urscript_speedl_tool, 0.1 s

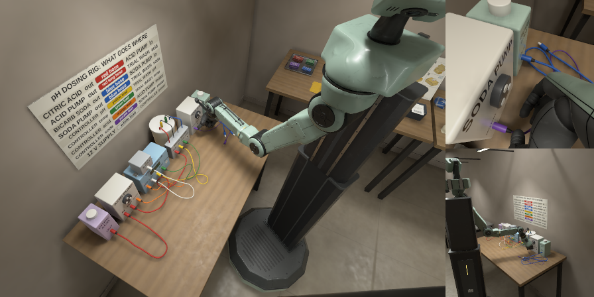R -95 1048 996, -52 84 -16, 43 42 80, 12, tips 22 34 129, 23 78 131, 8 53 89, -13 48 79. Base. Camera 1976, 2 78 62, 100 -3 0

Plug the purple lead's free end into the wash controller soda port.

speedl(in_tool([-0.057, 0.002, -0.081, 0.00, -0.02, -0.07]), a=5)
rq_move(228)
set_thumb([0.000, 0.000, 0.000])
set_index([0.000, 0.000, 0.000])
set_middle([0.000, 0.000, 0.000])
set_ring([0.000, 0.000, 0.000])
set_base([0.000, 0.000, 0.00])
